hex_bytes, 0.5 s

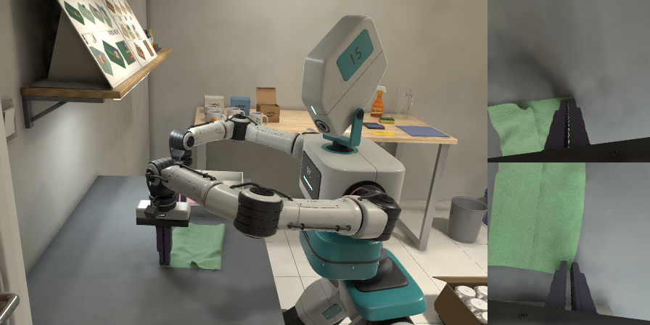R -172 616 1171, -1 99 -14, -100 -1 5, 8. L -177 617 955, 0 100 9, -100 0 0, 3. Base. Camera 632, 2 33 94, 100 -5 0

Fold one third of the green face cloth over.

8007D97FE800800800F617F97D97FF800800800F98800800800
